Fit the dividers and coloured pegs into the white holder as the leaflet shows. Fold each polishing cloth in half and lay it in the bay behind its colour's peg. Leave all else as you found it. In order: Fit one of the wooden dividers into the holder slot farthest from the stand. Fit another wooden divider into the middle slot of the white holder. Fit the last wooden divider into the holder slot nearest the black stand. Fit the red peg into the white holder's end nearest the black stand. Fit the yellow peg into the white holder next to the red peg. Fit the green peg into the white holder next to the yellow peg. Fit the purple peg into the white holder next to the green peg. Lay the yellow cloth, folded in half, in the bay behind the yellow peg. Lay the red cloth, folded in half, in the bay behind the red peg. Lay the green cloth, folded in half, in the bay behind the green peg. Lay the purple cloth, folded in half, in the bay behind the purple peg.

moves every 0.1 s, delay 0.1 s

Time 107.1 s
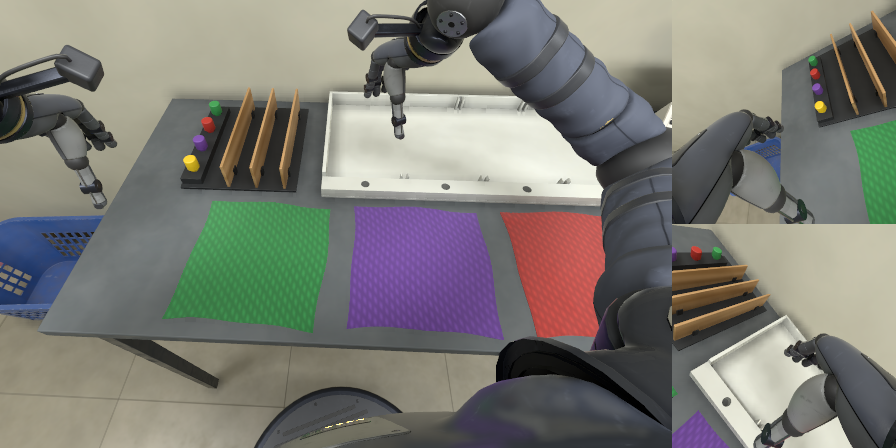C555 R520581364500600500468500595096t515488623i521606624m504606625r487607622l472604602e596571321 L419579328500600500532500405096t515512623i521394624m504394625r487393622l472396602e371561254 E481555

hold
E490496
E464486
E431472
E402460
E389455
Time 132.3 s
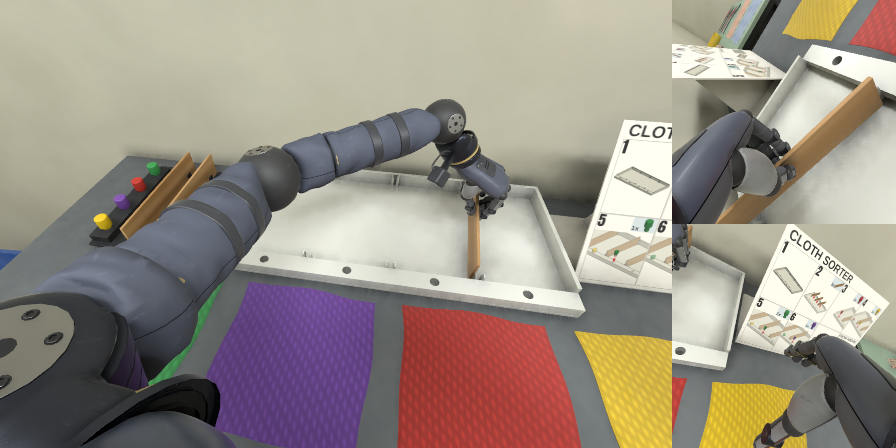C546 R615584299500600500553500585096t515488623i521606624m504606625r487607622l472604602e631574213 L573615369510598517408503539000t514461624i521445625m502448625r487449622l472449609e475573342 E532546

hold
L500507501
L500505501
L500502501
L500498500
L500494500498500500500
L500490500496500501500t501461478m503515492r501506497
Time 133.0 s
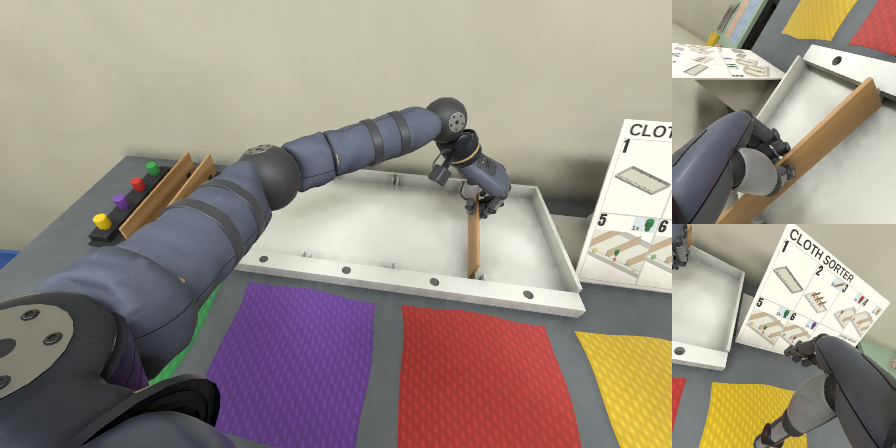C546 R615584298500600500553500585096t515488623i521606624m504606625r487607622l472604602e630574212 L573614369509598517408502539000t514461624i521445625m502448625r487449622l472449609e475572342 E532546

L500489500495500501500
L501489500494500501500
L500490501494499502500m500514492
L500491500495498502500
L500495498497497501500
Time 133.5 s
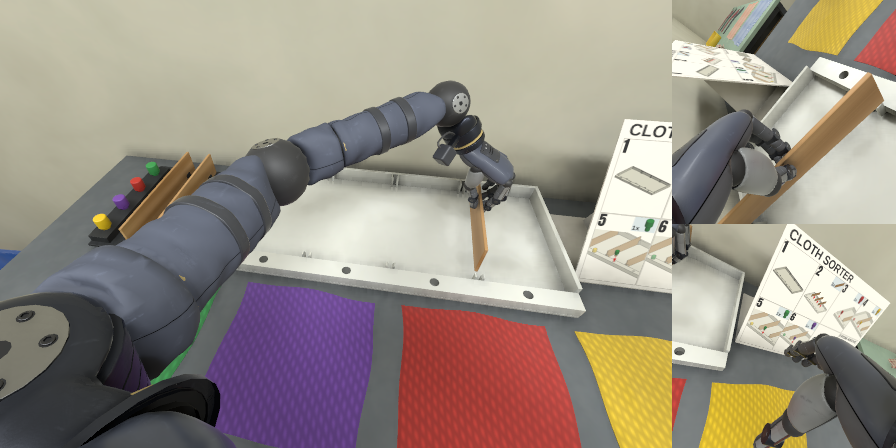C546 R615584298500600500553500585096t515488623i521606624m504606625r487607622l472604602e630574212 L573609369507600507408504538000t515461624i521446625m507447625r487449622l472449609e479570341 E532546

L499499498498495500500t501461477m497512493
L499501498499495500500
L499501498500496500500
hold
Lt502460477m497513492
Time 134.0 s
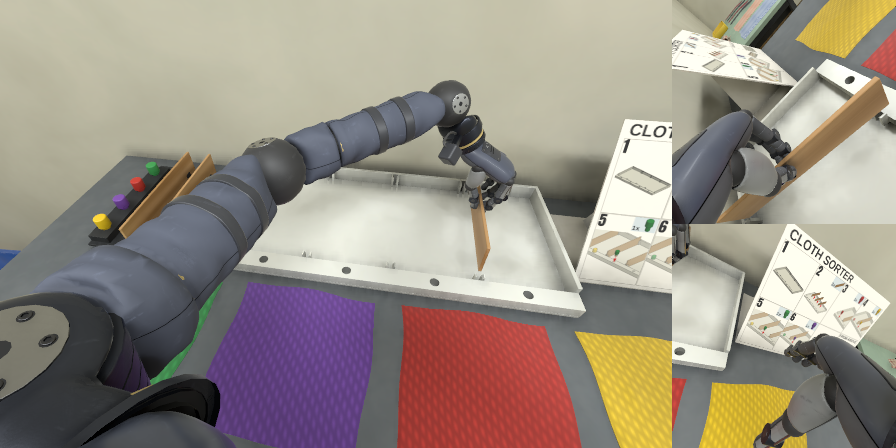C546 R615584298500600500553500585096t515488623i521606624m504606625r487607622l472604602e630574212 L573608367506600505405504531000t514461624i521447625m508447625r487449622l472449609e477570342 E532546

hold
hold
L500499500501500500500
L500499500502500499500t503460477m504514492r502507497
L500499500503500499500
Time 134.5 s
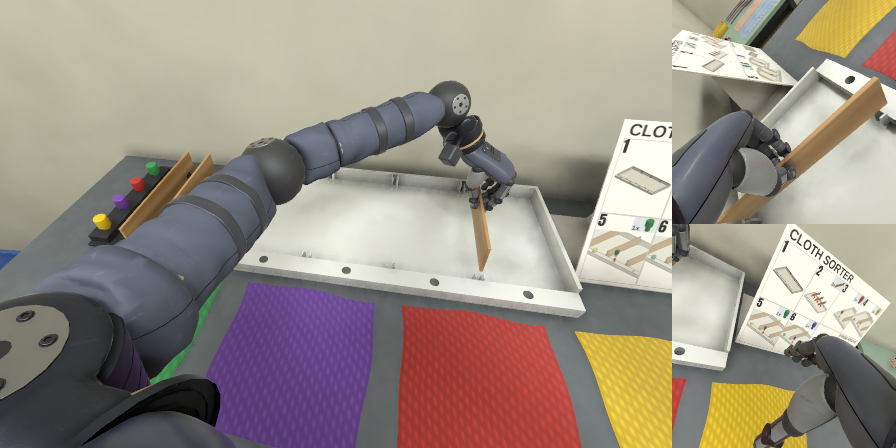C546 R615584298500600500553500585096t515488623i521606624m504606625r487607622l472604602e630574212 L573608367506600506405504531000t514461624i521446625m501448624r487449622l472449609e477570342 E532546

L499499499504500499500
L500499499504500499500
L500499499
L500499500501500500500
hold
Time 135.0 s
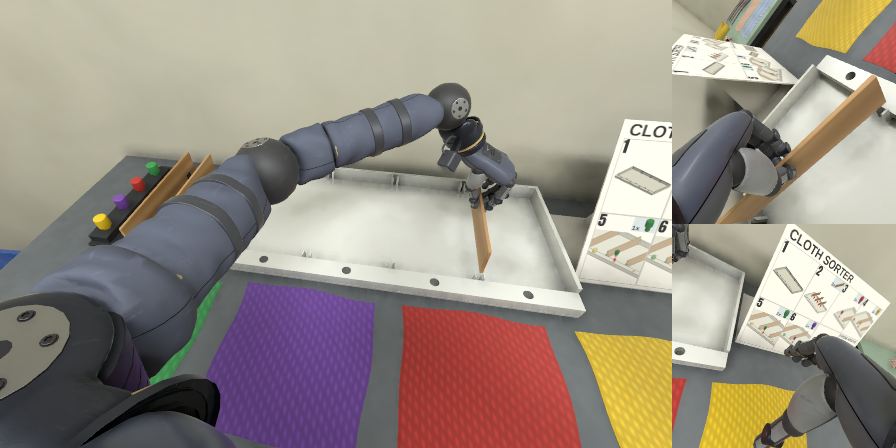C546 R615584298500600500553500585096t515488623i521606624m504606625r487607622l472604602e630574212 L573608367508599511405504531000t515461624i521446625m503448625r488449622l472449609e475570342 E532546

hold
hold
L500500499500499501500
L500501499501498502500
L501501499501498503500
L501501500501498503500
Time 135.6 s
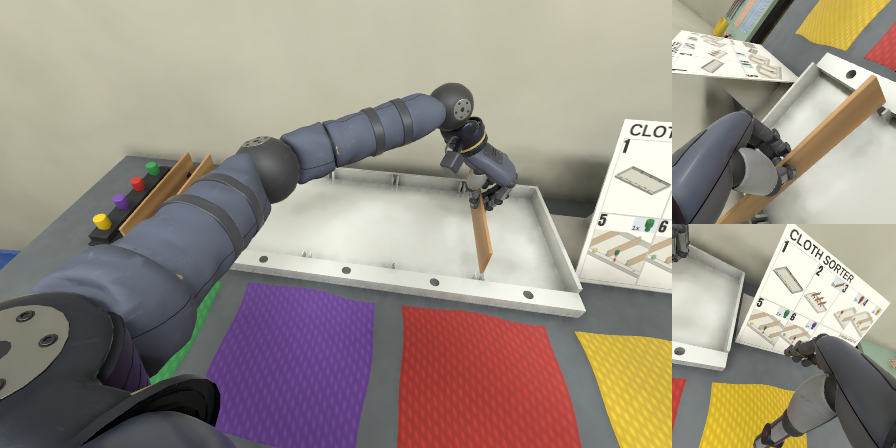C546 R615584298500600500553500585096t515488623i521606624m504606625r487607622l472604602e630574212 L573608367505599512405502530000t515461624i521446625m503448625r488449622l472449609e475569342 E532546

L501501500501498503500
L500502499500498503500
L500503499500499502500
L500504500e500498500
L500505500t504460477m502513492
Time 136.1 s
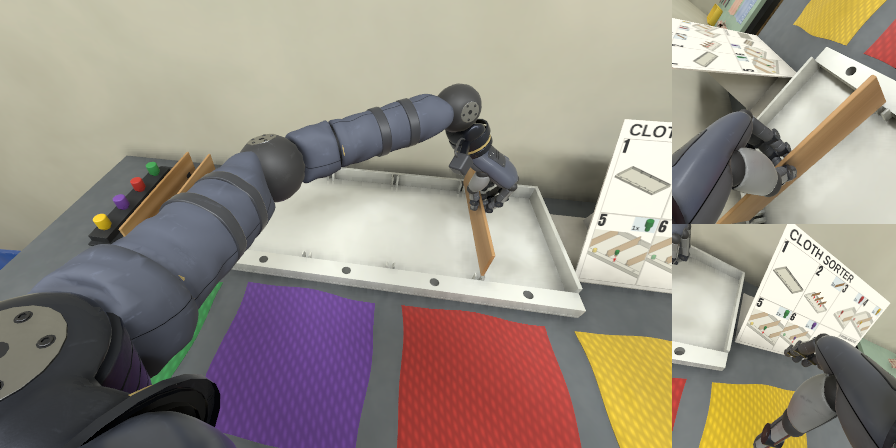C546 R615584298500600500553500585096t515488623i521606624m504606625r487607622l472604602e630574212 L573610367500599513404497527000t515461624i521446625m503448625r488449622l472449609e477568342 E532546

L499504500
L499504500
L500503500
L500502500
hold
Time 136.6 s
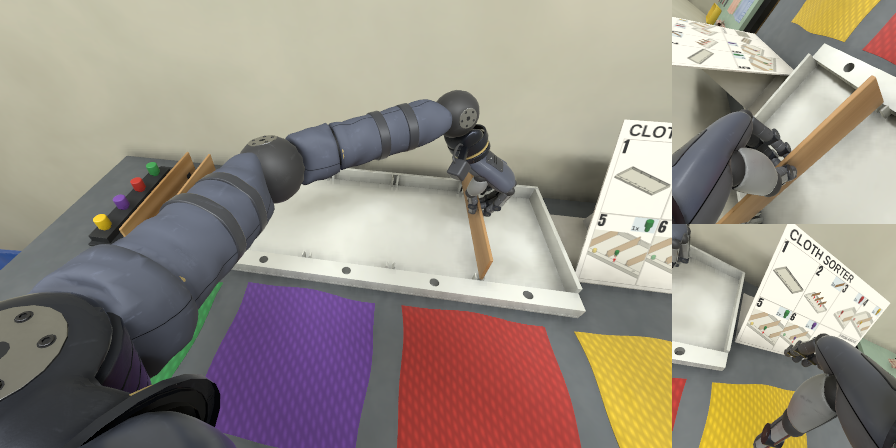C546 R615584298500600500553500585096t515488623i521606624m504606625r487607622l472604602e630574212 L573612367500599513404497527000t515462624i521446625m501448624r488450622l472449609e477569342 E532546

hold
L500500501
L500500502499500501500
L501500502
L501500503499501501500
L500502502
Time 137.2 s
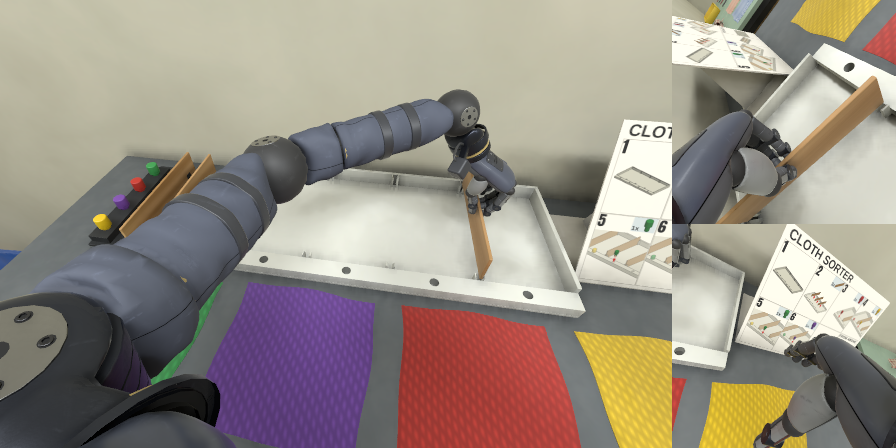C546 R615584298500600500553500585096t515488623i521606624m504606625r487607622l472604602e630574212 L573612368500599512404496528000t515462624i521446625m502448624r488450622l472449609e478569342 E532546

L500503502500500501500
L500505501
L500505501
L500506500
L500507500
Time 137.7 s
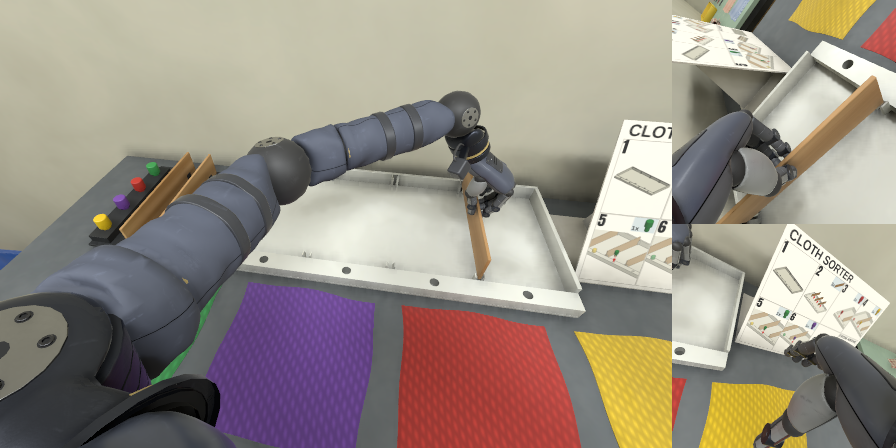C546 R615584299500600500553500585096t515488623i521606624m504606625r487607622l472604602e630574212 L573614368499599512404495529000t515462624i521446625m502449624r488450622l472449609e479569341 E532546

L500507500
L500505499
L499504499
hold
hold
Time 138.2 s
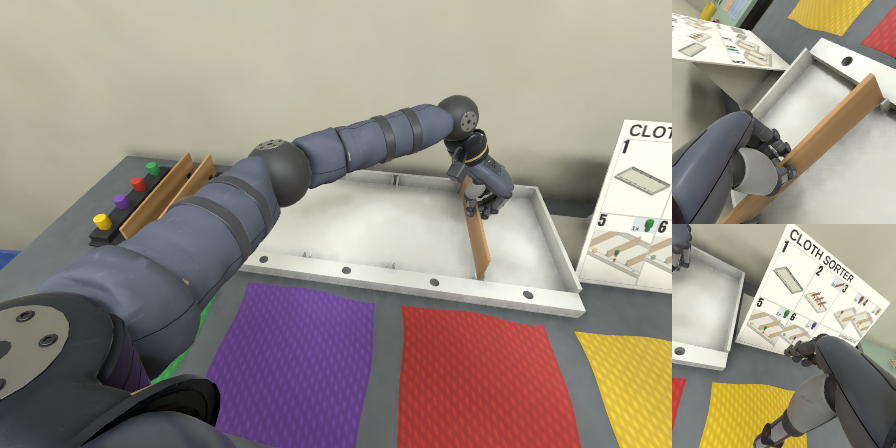C546 R615584298500600500553500585096t515488623i521606624m504606625r487607622l472604602e630574212 L573615369499599512404495528000t515462624i521446625m502448624r488450622l472449609e479570341 E532546

L500502499
hold
L500501499t503460477i498526485m504514492
L500500499501500500500
L500499498502500500500
L500499498502500500500
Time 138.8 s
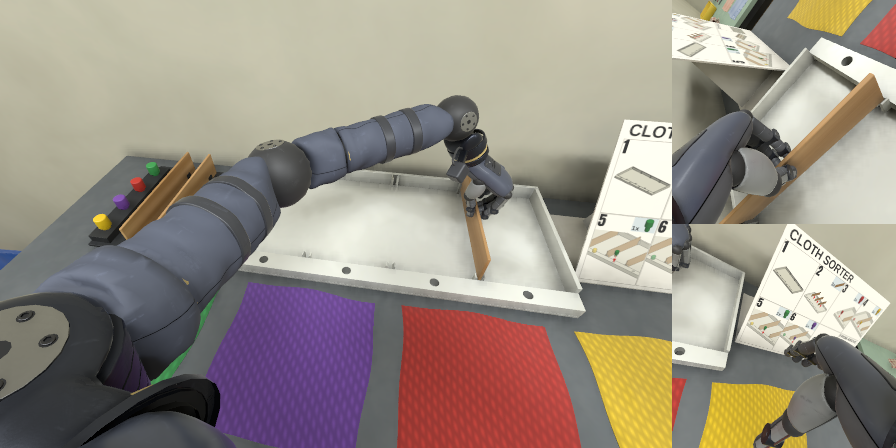C546 R615584298500600500553500585096t515488623i521606624m504606625r487607622l472604602e630574212 L573615368499599513404495528000t515462624i521447625m502448624r488450622l472449609e479570341 E532546

L500498498502500500500
L500497498503500500500
L500496499
L500496499502500500500
hold
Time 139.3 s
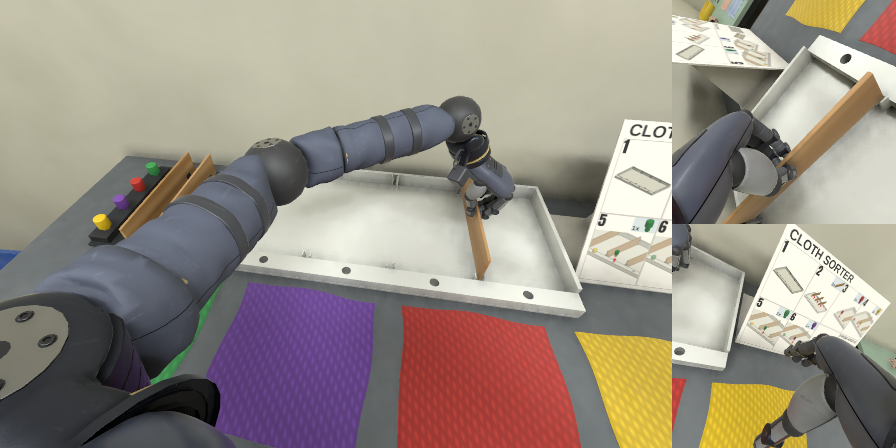C546 R615584298500600500553500585096t515488623i521606624m504606625r487607622l472604602e630574212 L573615368498599516404494528000t515462624i521447625m502448624r488450622l472449609e478570341 E532546

hold
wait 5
L499499499
L499499499501500500500
L499499500502500500500
L499500500502501500500
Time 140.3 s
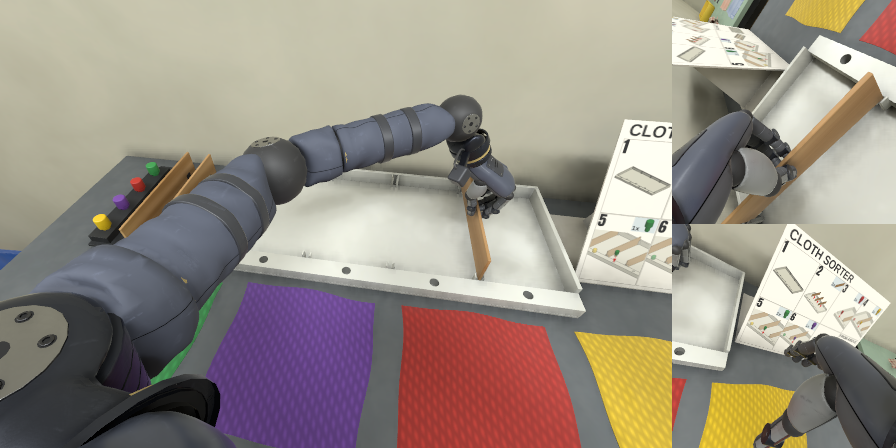C546 R615584298500600500553500585096t515488623i521606624m504606625r487607622l472604602e630574212 L573614368499598518404493528000t515462624i521446625m502448624r488450622l472449609e478569342 E532546

hold
L499500500501500500500
L499500500501500500500
hold
hold
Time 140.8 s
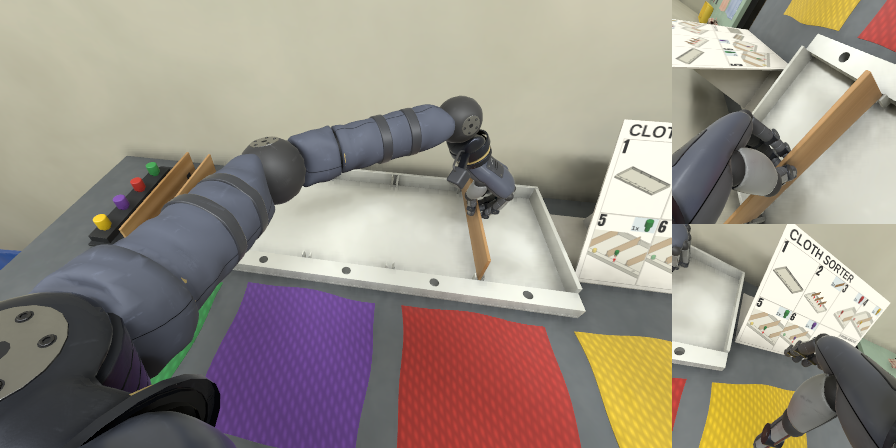C546 R615584298500600500553500585096t515488623i521606624m504606625r487607622l472604602e630574212 L573614368499598520405493529000t515462624i520446625m502448624r488450622l472449609e477569342 E532546

hold
L500500500500500501500
L500499500
L500498500499500501500
L500497500
L500496500499500501500
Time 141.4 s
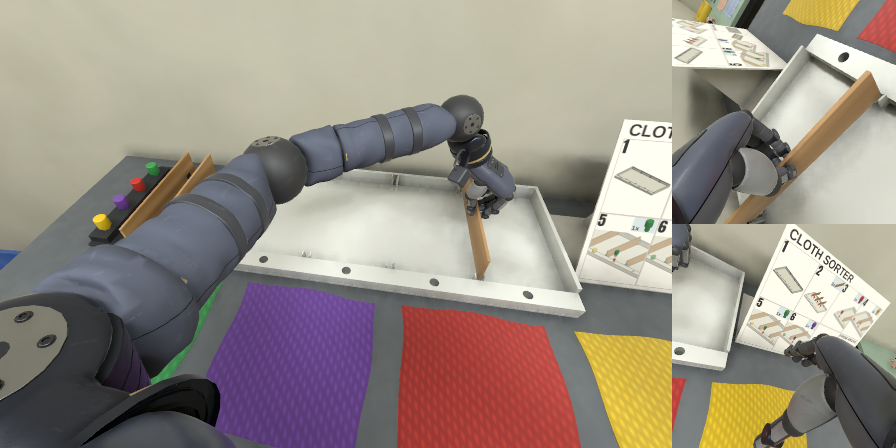C546 R615584298500600500553500585096t515488623i521606624m504606625r487607622l472604602e630574212 L573614368498598519405492529000t515462624i520446625m502449624r488450622l472449609e478569342 E532546

L500496500499501501500
L500496500499501501500
L500496500499500501500
hold
hold
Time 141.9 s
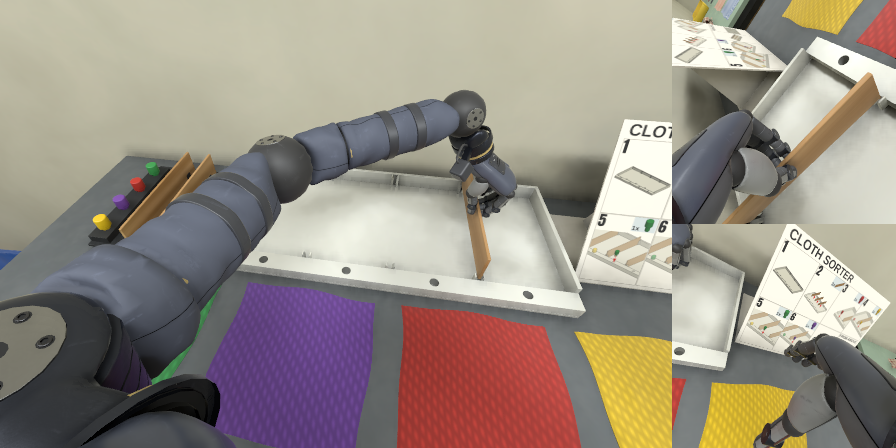C546 R615584298500600500553500585096t515488623i521606624m504606625r487607622l472604602e630574212 L573613368496599516405491530000t515462624i520446625m502449624r488451621l472449609e480568341 E532546

hold
hold
L500500499
L500500499501500500500
L500500499502500500500
L500500499502499500500
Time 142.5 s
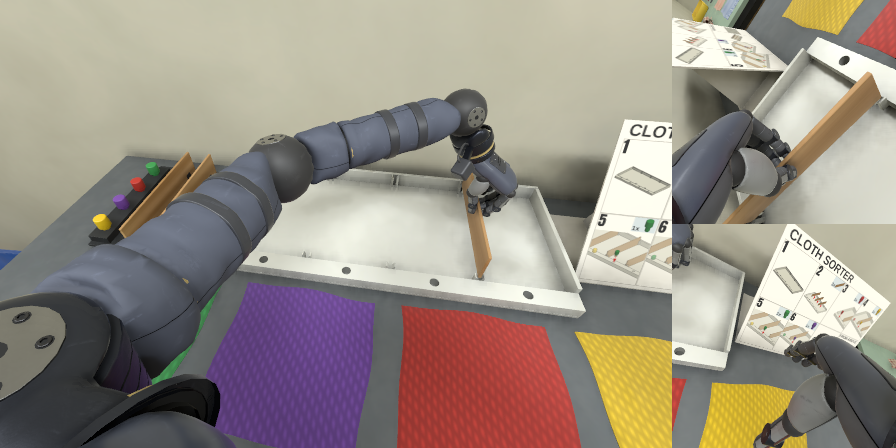C546 R615584298500600500553500585096t515488623i521606624m504606625r487607622l472604602e630574212 L573613368496598517405491530000t515462624i520446625m502449624r488451621l472449609e480568341 E532546

L500501499502499500500
hold
L499502499501500500500
L499503499
L499504499
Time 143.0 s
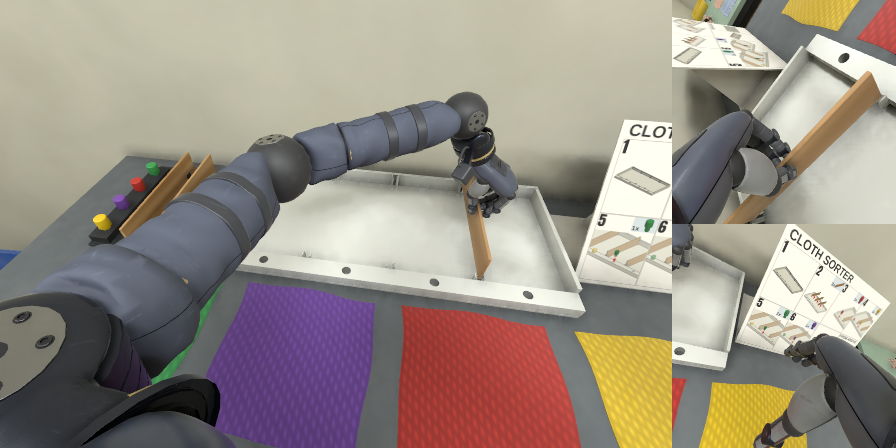C546 R615584298500600500553500585096t515488623i521606624m504606625r487607622l472604602e630574212 L573614368496598519405490530000t515462624i520447625m502449624r488451621l472449609e479568341 E532546

L500504500
L500504500
hold
L499502499
L499502499
hold
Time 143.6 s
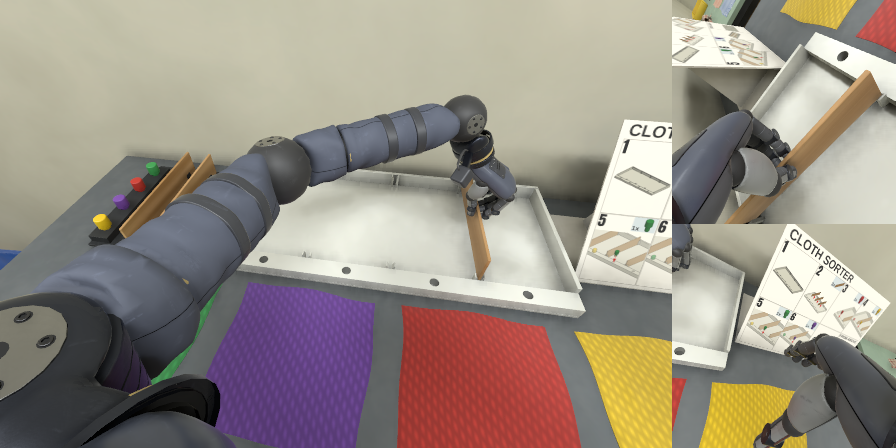C546 R615584298500600500553500585096t515488623i521606624m504606625r487607622l472604602e630574212 L573615368496598519405490530000t515462624i520447625m502449624r488451621l472449609e479569341 E532546

hold
L500500500
L500498500
L500497500
L500495500
L500494500
